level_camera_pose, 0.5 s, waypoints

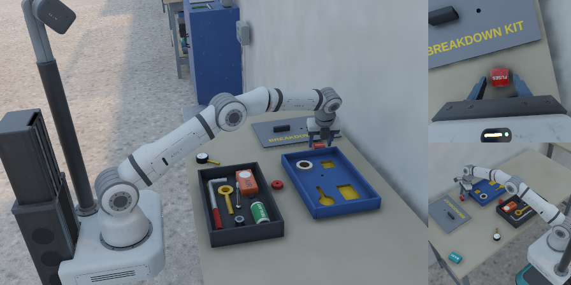R 344 777 1312, 1 94 34, 100 0 -1, 60. Base. Camera 813, -3 49 87, 100 7 0
R586694578501594534600500499060 B500500500

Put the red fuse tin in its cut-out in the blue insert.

R586697579501594534600500498035 B501500500
